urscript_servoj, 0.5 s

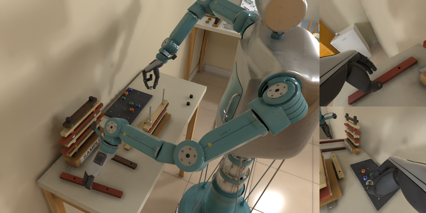R joints 105 55 -145 102 19 4 109, 459 -230 106, -13 48 -87, 96 26 0, 6, tips 16 31 124, 16 60 125, 7 44 65. L joints 52 20 -51 60 7 -87 113, 606 298 52, 24 -5 -97, -20 -98 0, 34, tips 15 -23 124, 21 -71 126, 4 -71 125. Torso joints 419. Camera 353 841 892, 4 -76 -65, -99 -10 6
servoj([1.8380, 0.9649, -2.5258, 1.7771, 0.3283, 0.0612, 1.9079]) # right
rq_move(240) # right
set_thumb([0.016, 0.031, 0.124]) # right
set_index([0.016, 0.060, 0.125]) # right
set_middle([0.007, 0.044, 0.065]) # right
servoj([0.9029, 0.3412, -0.8900, 1.0556, 0.1206, -1.5239, 1.9729]) # left
rq_move(166) # left
set_thumb([0.015, -0.023, 0.124]) # left
set_index([0.021, -0.071, 0.126]) # left
set_middle([0.004, -0.071, 0.125]) # left
set_torso([0.419])

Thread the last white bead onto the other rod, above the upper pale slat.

servoj([2.0561, 0.9988, -2.4916, 2.1698, 0.6790, -0.2665, 1.6878]) # right
rq_move(255) # right
set_thumb([0.016, 0.039, 0.122]) # right
set_index([0.017, 0.052, 0.123]) # right
set_middle([0.007, 0.045, 0.062]) # right
servoj([0.9031, 0.3417, -0.8898, 1.0580, 0.1207, -1.5260, 1.9727]) # left
set_thumb([0.016, -0.023, 0.124]) # left
